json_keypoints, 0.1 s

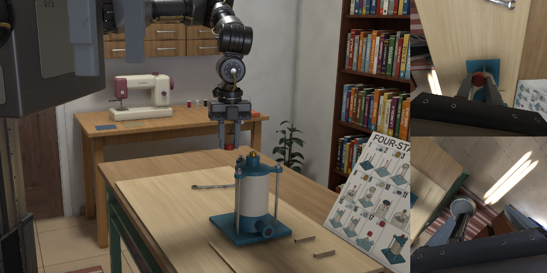R 425 -435 536, 0 0 -100, 0 -100 0, 110. L 420 325 230, 0 0 -100, 94 35 0, 29. Base. Camera 622 -879 579, -21 94 -26, 98 22 0
{"right": {"points": [425.1, -434.7, 655.8, 425.0, -369.6, 535.8, 425.0, -499.6, 535.7]}, "left": {"points": [420.0, 324.9, 350.4, 443.0, 333.4, 230.5, 397.2, 316.3, 230.4]}, "base": [0.0, 0.0, 0.000]}

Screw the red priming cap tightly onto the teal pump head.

{"right": {"points": [425.0, -434.6, 656.5, 425.2, -369.5, 536.6, 425.2, -499.5, 536.5]}, "left": {"points": [457.3, 292.3, 377.5, 477.8, 303.4, 257.5, 437.1, 281.3, 257.5]}, "base": [-0.1, 0.1, 0.000]}
